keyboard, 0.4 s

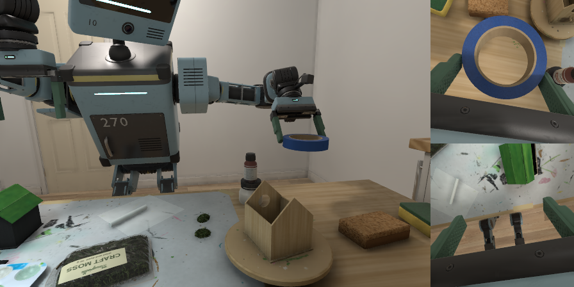R -383 27 479, 0 100 0, -99 0 -11, 110. L 231 116 620, 5 77 -63, -100 0 -9, 108. Camera 1030, -1 20 98, 100 3 0

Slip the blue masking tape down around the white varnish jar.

L> a85 r9 s15 e11 x20
